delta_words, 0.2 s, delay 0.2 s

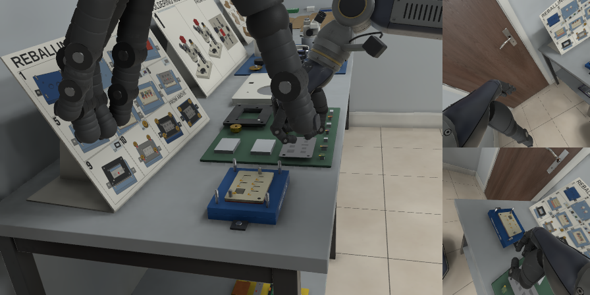R 108 327 719, 2 100 1, -96 2 -30, 5, tips 17 32 106, 18 62 108, 6 44 74, -10 40 66, -21 39 60. L -20 88 248, 0 100 0, 96 0 -29, 96, tips 15 12 123, 21 -106 124, 4 -106 125, -13 -107 122, -28 -104 102. Base. Camera 390, -4 41 91, 100 9 0

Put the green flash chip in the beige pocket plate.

R right 24 away 24 ccw 30 open 1t500500500i500500500m500500500r500500500l500500500 L right 0 B500500500
